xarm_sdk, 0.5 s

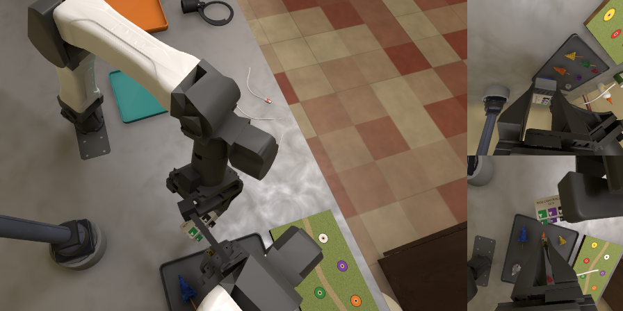R 242 -122 145, -5 31 -95, 88 46 11, 10. L 286 -34 135, -25 -35 -90, 43 -88 23, 36. Camera 209 -220 733, 20 40 -89, 94 -33 7
right.set_servo_cartesian([242.3, -122.3, 144.7, 173.7, -17.0, 119.7])
right.set_gripper_position(112)
left.set_servo_cartesian([285.8, -34.0, 134.7, 165.9, 21.5, 20.6])
left.set_gripper_position(404)

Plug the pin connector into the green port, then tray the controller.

right.set_servo_cartesian([239.2, -108.1, 141.7, 173.8, -17.4, 119.2])
right.set_gripper_position(0)
left.set_servo_cartesian([285.7, -34.0, 134.7, 165.9, 21.6, 20.6])
left.set_gripper_position(291)
